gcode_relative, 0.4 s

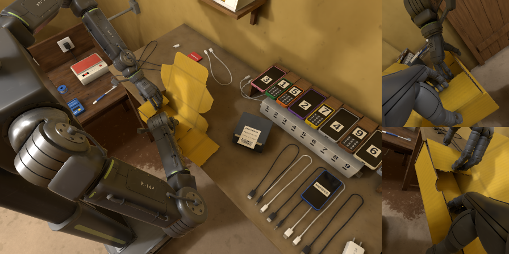R 348 -58 872, -11 -7 -99, 69 71 -13, 80, tips 13 -5 103, 17 89 104, 4 85 106, -11 91 102, -23 88 86. L 374 74 924, 1 -10 -100, -13 99 -10, 51, tips 14 -5 105, 17 -68 105, 3 -69 104, -10 -64 102, -23 -66 92. Base. Camera 167 -533 1668, 29 46 -84, 77 -64 -9

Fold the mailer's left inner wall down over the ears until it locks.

T1 G91 G1 X0.0 Y0.0 Z0.0 A0.0 B0.0 C0.0 S80.6
T1 M100 (thumb) 1.2 0.1 0.1
T1 M100 (middle) -0.3 0.9 -0.6
T2 G91 G1 X0.0 Y0.0 Z0.0 A0.0 B0.0 C0.0 S36.6
T2 M100 (thumb) 0.1 2.0 0.0
T2 M100 (index) 0.0 -1.0 0.1
